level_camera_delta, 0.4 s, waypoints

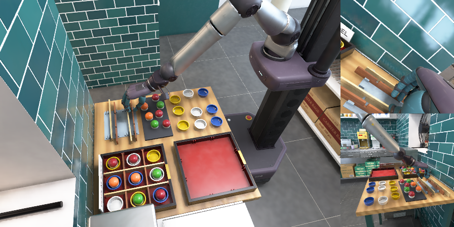R -165 744 648, -29 96 -6, -94 -29 -19, 12, tips 15 33 124, 21 60 125, 4 60 125, -12 61 122, -28 63 109. Base. Camera 831, 0 77 64, 100 0 0

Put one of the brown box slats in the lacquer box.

R500553502500500502500t500500500i500500500m500500500l500501500 B500500500
